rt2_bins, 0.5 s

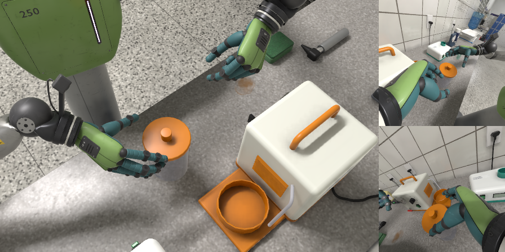R 393 71 1102, -9 85 -52, 99 11 1, 96, tips 15 -12 123, 21 106 124, 4 106 125, -13 107 122, -28 104 102. L 314 257 1146, -32 -70 -64, -91 41 0, 22, tips 15 -21 125, 16 -73 126, 6 -43 74, -10 -40 66, -21 -39 59. Camera 745 -4 1764, -45 22 -87, 43 90 1

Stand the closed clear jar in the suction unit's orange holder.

0 125 131 127 125 128 133 0 128 128 128 128 128 128 128 128 128 128 128 128 128 128 128 128 128 128 128 128 128 198 128 128 128 128 128 128 128 128 128 128 128 128 128 128 128
